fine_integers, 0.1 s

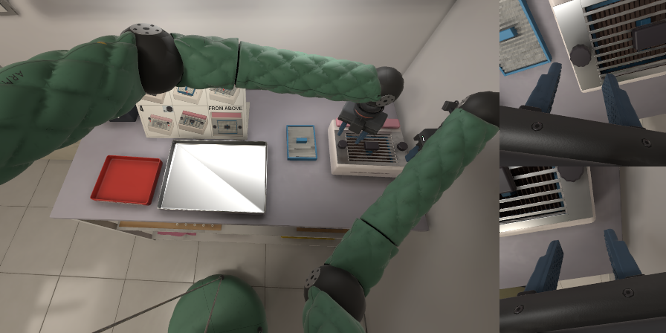R 878 -342 153, -1 0 -100, 48 -88 0, 49. L 857 -136 155, 0 0 -100, -7 -100 0, 48. Base. Camera 383 -77 775, 34 25 -91, 49 -87 -6
87816,-34214,15271,-30420,-7744,79,4860,85714,-13611,15465,-31384,1086,-11,4831,0,0,0

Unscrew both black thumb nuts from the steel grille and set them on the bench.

92082,-32216,15339,-31205,-3711,-17,4860,85782,-13699,15314,-31385,1531,-90,4831,3,6,-4
